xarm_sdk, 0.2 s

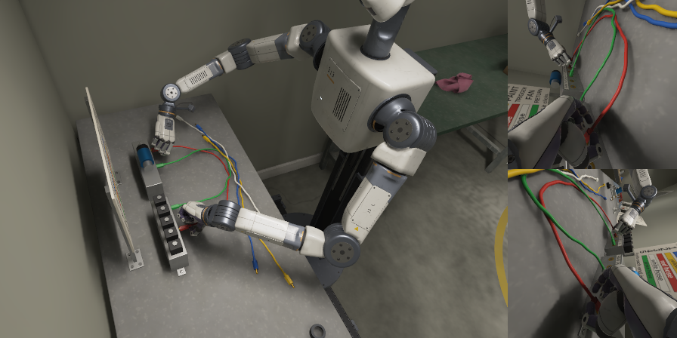R 609 -325 35, 53 1 -85, -2 100 0, 8, tips 18 30 106, 18 63 108, 6 44 74, -10 40 66, -21 39 60. L 602 35 35, 53 1 -85, -2 100 0, 8, tips 18 -31 106, 18 -63 108, 6 -43 74, -10 -40 66, -21 -39 59. Base. Camera 716 612 1026, -32 -56 -76, -91 40 9
right.set_servo_cartesian([608.6, -324.7, 35.0, -179.8, 31.9, -178.8])
right.set_gripper_position(75)
right.move_thumb(17.8, 30.0, 105.8)
right.move_index(17.7, 63.4, 107.8)
right.move_middle(6.2, 43.6, 73.9)
right.move_ring(-10.2, 40.4, 65.9)
right.move_little(-21.2, 38.9, 59.7)
left.set_servo_cartesian([601.8, 35.4, 34.7, -179.8, 31.9, -179.0])
left.set_gripper_position(69)
left.move_thumb(17.9, -30.6, 106.2)
left.move_index(17.9, -63.5, 107.7)
left.move_middle(5.8, -43.3, 74.0)
left.move_ring(-9.6, -40.2, 65.7)
left.move_little(-21.0, -38.7, 58.6)
base.move(0.0, 0.0, 0.0)

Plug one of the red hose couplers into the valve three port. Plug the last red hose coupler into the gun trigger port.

right.set_servo_cartesian([608.0, -324.7, 34.7, -179.8, 31.9, -178.8])
right.set_gripper_position(12)
right.move_thumb(17.8, 35.0, 105.8)
right.move_index(18.7, 58.4, 107.8)
right.move_middle(6.1, 43.0, 73.7)
right.move_ring(-10.3, 40.4, 65.9)
right.move_little(-20.9, 38.7, 60.0)
left.set_servo_cartesian([601.6, 34.4, 35.0, -179.8, 31.9, -179.0])
left.set_gripper_position(5)
left.move_thumb(16.9, -35.6, 106.2)
left.move_index(17.9, -58.5, 107.7)
left.move_middle(5.7, -43.5, 74.3)
left.move_ring(-9.7, -40.2, 65.8)
left.move_little(-20.5, -38.7, 59.1)
